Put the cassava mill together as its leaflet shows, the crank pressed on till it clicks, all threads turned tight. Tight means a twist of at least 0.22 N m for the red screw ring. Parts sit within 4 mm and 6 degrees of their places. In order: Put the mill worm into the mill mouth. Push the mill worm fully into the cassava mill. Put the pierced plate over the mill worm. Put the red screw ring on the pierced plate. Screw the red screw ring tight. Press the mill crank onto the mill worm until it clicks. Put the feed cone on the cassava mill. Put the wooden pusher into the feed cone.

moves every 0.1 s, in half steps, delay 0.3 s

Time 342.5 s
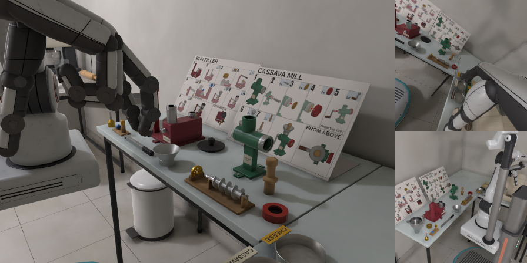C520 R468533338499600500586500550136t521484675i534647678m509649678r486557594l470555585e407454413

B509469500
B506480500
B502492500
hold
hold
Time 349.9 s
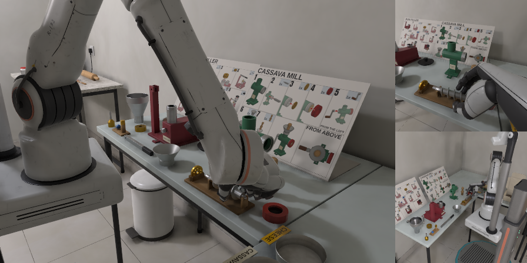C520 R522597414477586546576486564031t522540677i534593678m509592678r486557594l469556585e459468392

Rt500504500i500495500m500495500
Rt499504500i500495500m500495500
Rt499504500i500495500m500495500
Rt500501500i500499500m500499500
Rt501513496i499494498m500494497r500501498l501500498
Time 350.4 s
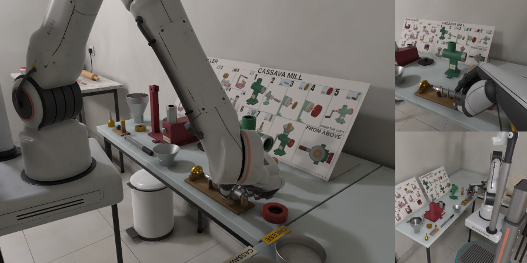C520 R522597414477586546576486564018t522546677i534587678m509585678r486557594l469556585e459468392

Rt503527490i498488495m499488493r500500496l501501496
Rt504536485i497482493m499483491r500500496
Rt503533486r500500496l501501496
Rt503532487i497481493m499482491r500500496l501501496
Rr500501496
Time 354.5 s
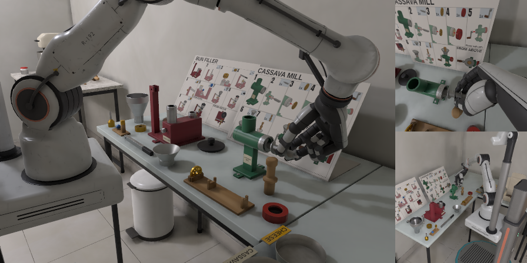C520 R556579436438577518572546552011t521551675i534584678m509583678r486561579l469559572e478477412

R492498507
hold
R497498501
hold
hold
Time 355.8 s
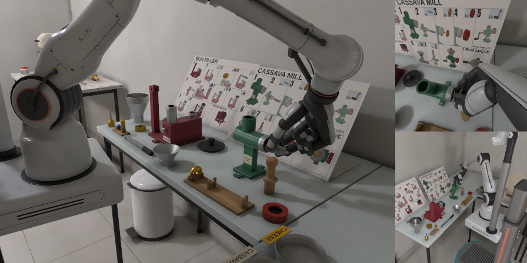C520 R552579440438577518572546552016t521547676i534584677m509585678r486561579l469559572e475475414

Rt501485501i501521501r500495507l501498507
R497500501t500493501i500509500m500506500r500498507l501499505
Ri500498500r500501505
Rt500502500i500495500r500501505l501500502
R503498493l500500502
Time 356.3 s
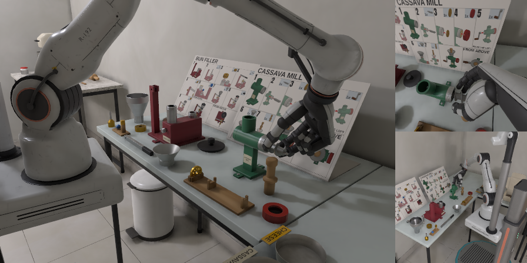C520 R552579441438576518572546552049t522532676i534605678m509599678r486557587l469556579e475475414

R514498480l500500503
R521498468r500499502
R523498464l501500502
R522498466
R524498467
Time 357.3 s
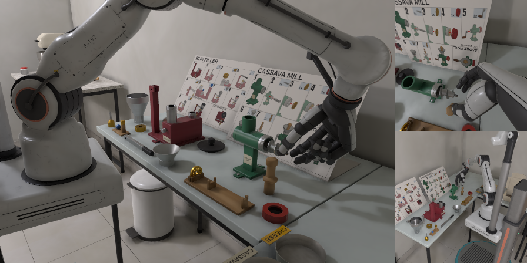C520 R561578428438576518572546552046t522533677i534601678m509600678r486557594l470556584e481482408

R481494489
R488496497
hold
R496498500
hold
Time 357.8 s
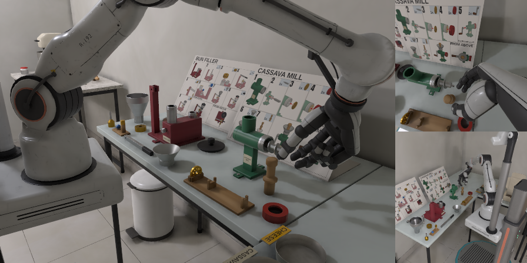C520 R557577422438577519572545552046t522533677i534601678m509600678r486557594l470556584e479480406

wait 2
R497498501
R494498504
R493498506
R493498506
R493498506
R490496507
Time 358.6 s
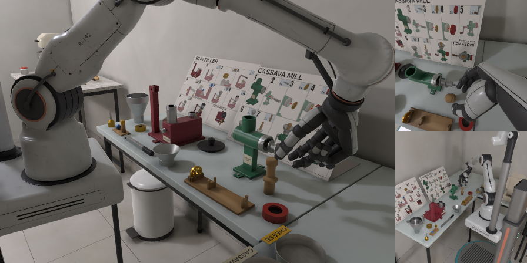C520 R556577422438576518572546552046t522533677i534601678m509600678r486557594l470556584e478479406

R490494507
R491492509
R491494509i500499500
R491494509
R491494509
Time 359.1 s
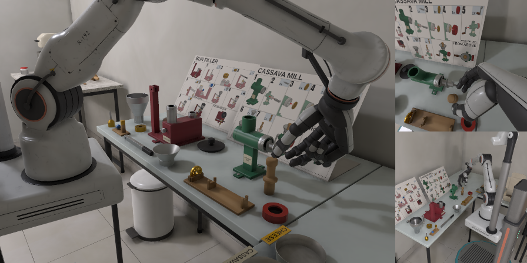C520 R555576424438577518572545552046t522533677i534600678m509600678r486557594l470556584e477477407

R491492509
R491494509
R491496509
R492496507
R491496509i500501500
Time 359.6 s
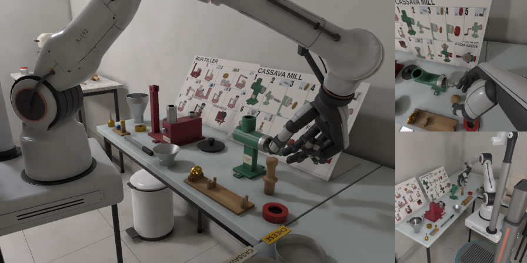C520 R553575426438577518572545552046t522533677i534600678m509600678r486557594l470556584e475476408

R492498507
R492502507
R492504507i501500500
R490504507
R490502507
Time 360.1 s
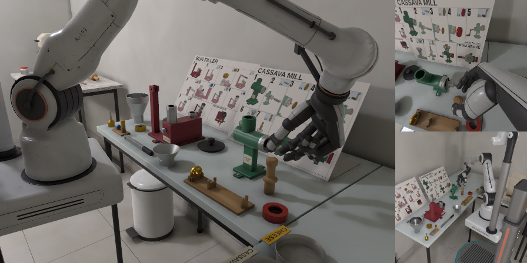C520 R552575428438576518572546552046t522533677i533600678m509600678r486557594l470556584e474475409

R492498507
R492496507
R492494507
R492494507i500501500
R492494507
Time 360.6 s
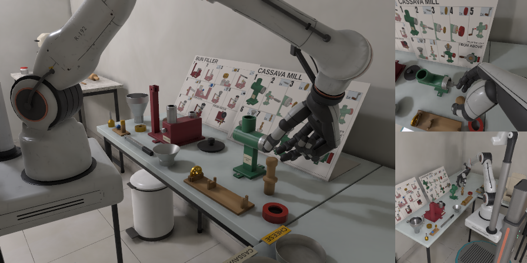C520 R550576430438576518572546552046t522533677i534600678m509600678r486557594l470556584e473474410

R492496507
R492498507
R493498506
R493498506
R493500506i500500501
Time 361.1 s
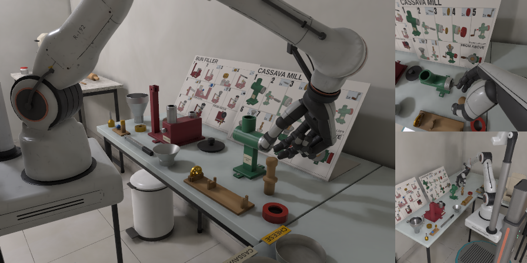C520 R549576432438577518572546552046t522533677i534600678m509600678r486557594l470556584e472473411

R494500504
R497500503
hold
hold
Ri500500499
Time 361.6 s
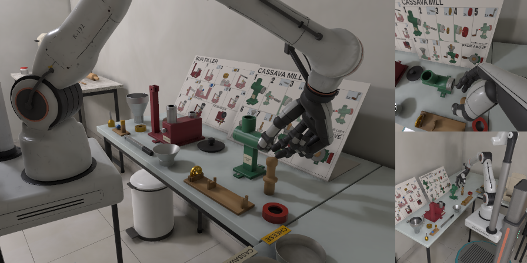C520 R548576433438576518572545552046t522533677i534600679m509600678r486557594l470556584e471472411

hold
R504498491
R514498478
R516498474
R508498486
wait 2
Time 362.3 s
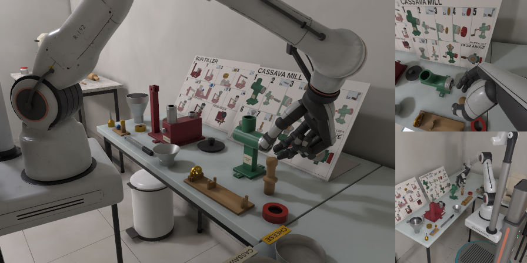C520 R550576430438576518572546552046t522533677i534600678m509600678r486557594l470556584e473474410

hold
Rt500495501i499507502m499494497
Rt499480503i496523504m498476481
Rt500467502i494535501m499463454
Rt500464498i490536496m500473447
Rt501472496i492524495m502489459
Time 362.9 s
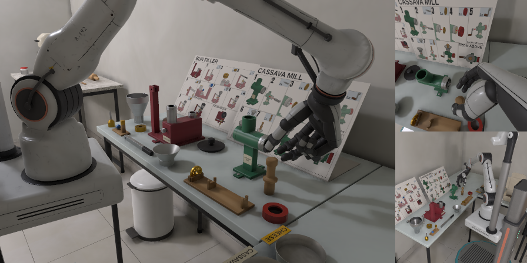C520 R551576429438576518572546552049t521530677i533605679m508596675r486557594l470556584e474474410

Ri495511497m501498475
Rt500493498i498503499m501499487
Rm500500493
R495498498t500507501i500498501
R484492493504500495500t500513502i500492502
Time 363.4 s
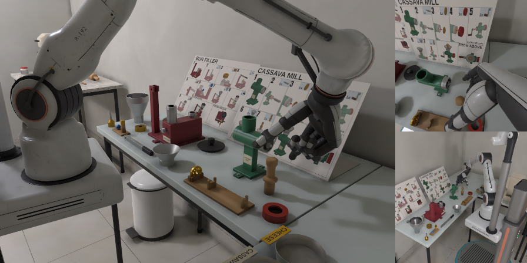C520 R551576429438576518572546552098t522486676i522648676m509562609r486557594l470556584e474474410

R470484489506500492500t500516501i500489501
R462480487509500491500t500512500i500489501
R461482489508500493500t500510500i500489500
R461486489508500493500t500511500i500488500
R458488490509500491500t500513500i500489500
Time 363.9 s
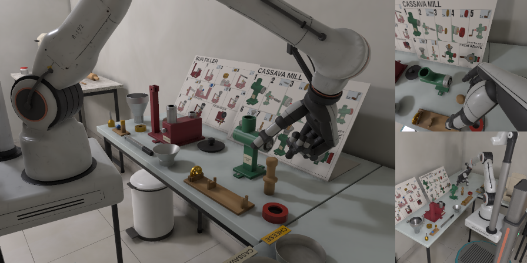C520 R547574428441578521574541554078t522500677i522637678m509562605r486557594l470556584e468470408

R458490492508500493500t500511500i500489500
R457492494508500493500t500509500i500489500
R458494496508500493500t500509500i500489500
R460496497508500493500t500509500i500488500
R458500501508498493500t500509500i500489500
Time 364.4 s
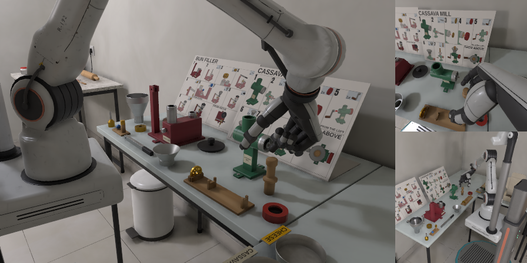C520 R537571425448581527577531556052t522518677i522619678m509562605r486557594l470556584e457463407

R457502503508498493500t500506499i500492499m500500499r500500498l500500499
R458506505508498493500t499499500i499498500m500500501r500500499l500500501
R462508507507498494500t499500500i500498500m500500501l500500501
R462510511507498494500t500514498i501485498m500500498r500500498l501500498
R464512512507498494500t500502500i500499500m500501500r500500501l501500500
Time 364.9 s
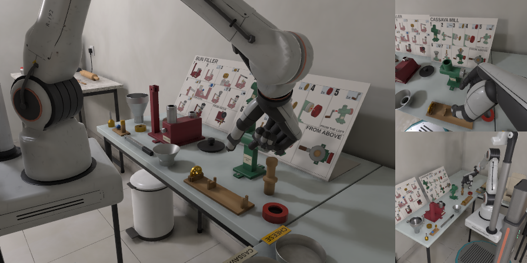C520 R526571425454583533578520559031t522530676i522603678m509562605r486557593l470556584e448459408

R463514514507500494500m500500501
R467516516507500494500l500500501
R468518516506498496500
R468518516506498496500
R470520517504498495500
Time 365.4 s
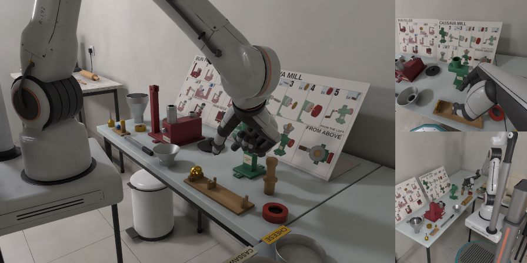C520 R517575429459583538579511560029t521532676i522601678m509562605r486557594l470555585e443457409

R470520517504498495500
R475522517505498498500
R476522515505498498500
R477524516503498497500
R480524515503498497500
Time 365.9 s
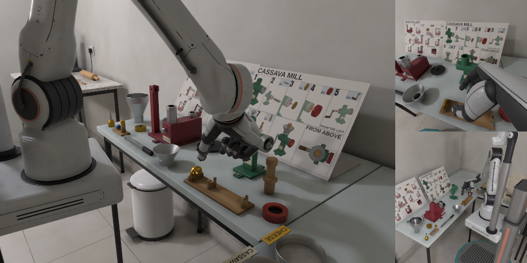C520 R509580433462583541578505562030t521530677i522602678m509562606r486557594l470555585e442456409

R481524513
R483522514503500499500
R483522512
R487520509501500498500
R491510505
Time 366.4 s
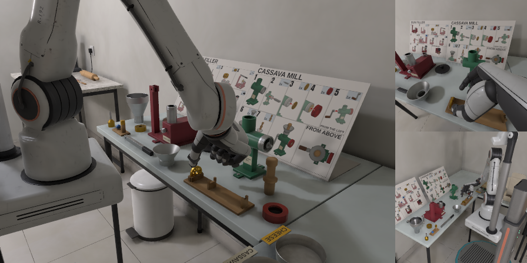C520 R503587438463582543577502564030t521530677i522602678m509562606r486557594l470555585e444457408

R497502503501500498500
hold
hold
hold
R495514502500498500500
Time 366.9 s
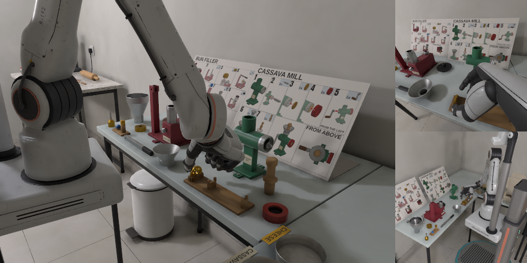C520 R501590439464582544577500564030t521530677i522602678m509562606r486557594l470555585e445457408

R490530507500496500500
R490534508
R492526507
R496514505
hold
R498500499
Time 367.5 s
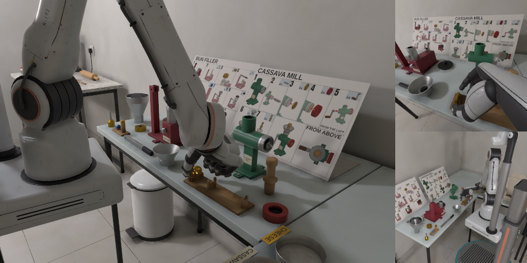C520 R500596441462582543576500565030t521530677i522602678m509562606r486557594l470556585e450460406

hold
hold
hold
Rt500506500i499495500
hold
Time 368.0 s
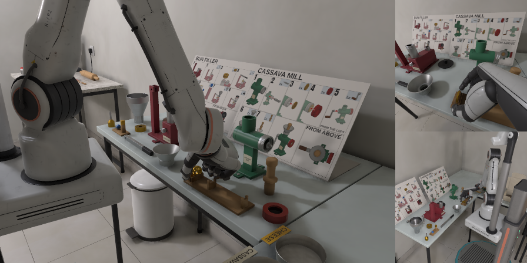C520 R499597441463582543576500565030t521530677i522602678m509562606r486557594l470556585e450460406

Rt500506500i500494500
Rt500504500i500494500
Rt500504500i500494500
Rt500499500i500498500
Rt500504499i500495499m500500499r500500499l500500499
Rt501508498i501491498m500500496r500500496l500500497
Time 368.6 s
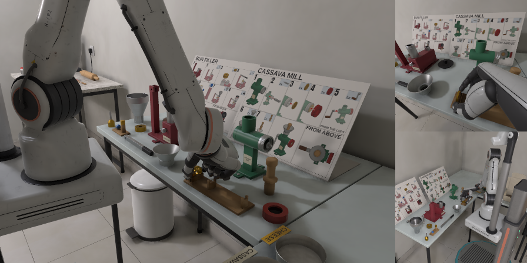C520 R499597441463582543576500565020t521537677i521596679m509561606r486557594l470556585e450460406

Rt501512497i501489497m500499495l501501496
Rm500500495r500500496l501501496
Rt501513497i502488497m500500495r500500496l501501496
Rm500500495r500500496
Rm500500496r500501496l501501497
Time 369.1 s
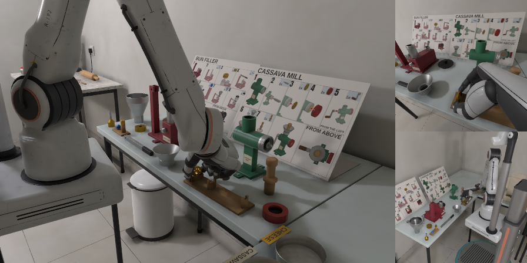C520 R499597441463582543576500565018t521538676i521594678m509561601r486557590l470556581e450460406

Ri501488497m500500496r500501496l500501497
Rm500500496r499501496l500501497
R502490501m500500496r499501496l500501497
R505472498499500502500
R516456494498500504500m500502498r500502498l500501498
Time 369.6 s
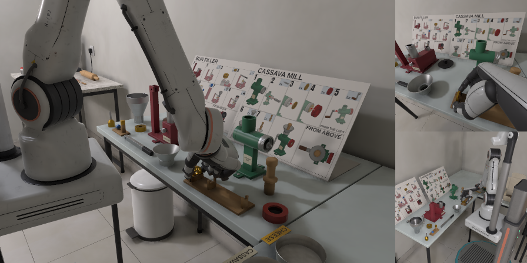C520 R499597441463582543576500565018t521539676i522594678m509561594r487558584l470558576e450460406

R532446488496500505500
R555442481493500510500i502488497m500502498r500502499
R572440476492500514500m500501499r499502499
R587442473488502517500
R593448474487502518500
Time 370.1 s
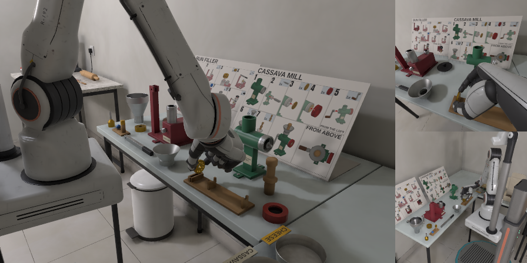C520 R504588439461582542576504565017t522540676i522593678m509563590r486560580l469559573e445457409

R599456479485502518500
R602464487485502519500
R606476499482502520500
R608492514481502522500
R596512530480502520500
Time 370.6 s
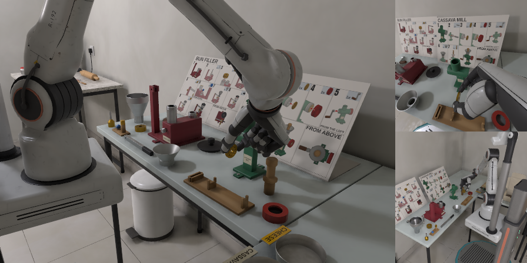C520 R529574432448579533575524562017t521540676i522593678m509564589r485561580l469559572e458463408

R572534544481502518500
R541536540486502511500
R518520523494502504500
R503502508
hold
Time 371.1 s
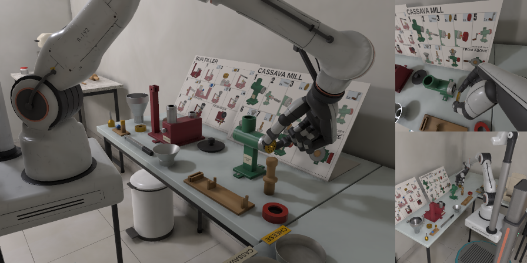C520 R552576438433571520568549554017t521540676i522593678m509564589r485561580l469559572e480480412

hold
hold
R498496504497500497500
R498492505494498495500
R497492507495498496500
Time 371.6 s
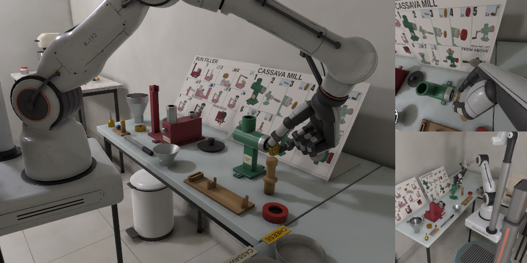C520 R554578440432571520568550553017t521540676i522593678m509564589r485561580l469559572e480480413

R495496506
R497498503
hold
hold
hold
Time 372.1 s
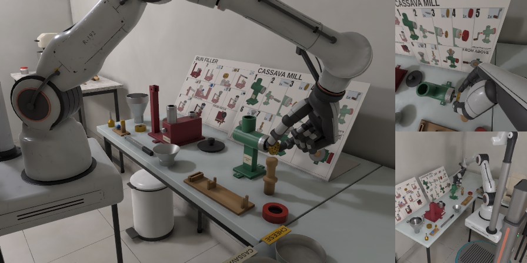C520 R554577441434573517569550552017t521540676i522593678m509564589r485561580l469559572e478478414

hold
R497498501
R497498503
hold
R497498503
hold
R495498502
hold
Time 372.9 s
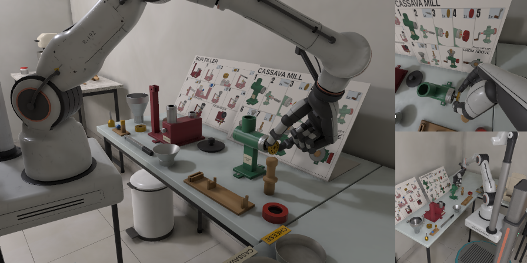C520 R554577441434573517569550552017t521540676i522593678m509564589r485561580l469559572e478478414

hold
R497498501
hold
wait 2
R497498501498498499500
R496496505
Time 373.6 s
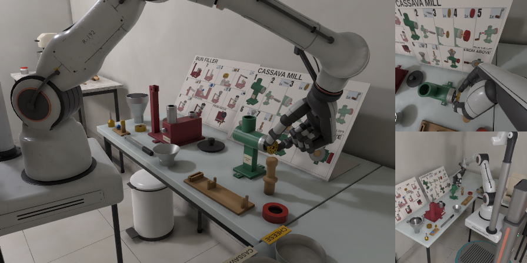C520 R553577442434573517569550552017t521540676i522593678m509564589r485561580l469559572e478477414

R496496505
R494498504
R494498504
hold
hold
R497498501
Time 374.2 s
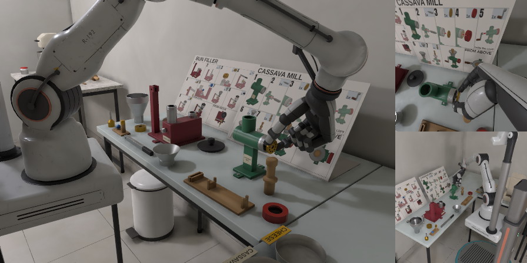C520 R552577443434574516569550553017t521540676i522593678m509564589r485561580l469559572e477477415

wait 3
R502498495
R504498491499500497500
R503498493
hold
hold
